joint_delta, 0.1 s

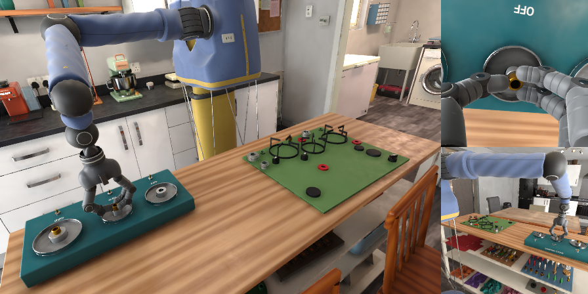R joints 106 81 -125 83 -71 8 -3, 588 -821 80, -2 6 -100, -8 99 7, 8, tips 0 -18 158, 15 11 160, -15 13 160. Torso joints 827. Base. Camera 1282 -838 584, -76 46 -47, 55 83 -7

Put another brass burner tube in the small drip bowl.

R501500501502497499501502t500498500i500502500m500502500 B500500500
